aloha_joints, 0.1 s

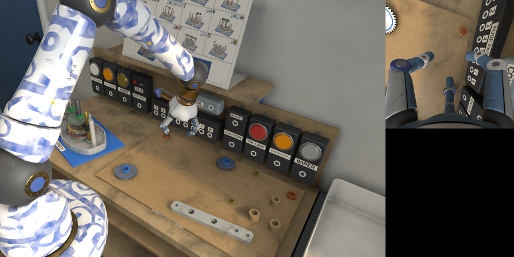R joints -5 32 -19 105 50 45 -29, 572 3 144, 26 34 -90, 93 -34 13, 70, tips 0 -43 146, 37 22 147, -37 22 147. Torso joints 581. Base. Camera -122 -467 685, 72 43 -55, 54 -84 7
[-0.081, 0.550, -0.339, 1.827, 0.864, 0.787, -0.501, 0.49, 0.000, -0.043, 0.146, 0.037, 0.022, 0.147, -0.037, 0.022, 0.147, 0.581, 0.000, 0.000, 0.000]

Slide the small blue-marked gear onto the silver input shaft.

[0.070, 0.631, -0.307, 1.744, 0.925, 0.844, -0.644, 0.49, 0.000, -0.042, 0.147, 0.037, 0.021, 0.147, -0.037, 0.022, 0.147, 0.581, 0.000, 0.000, 0.000]
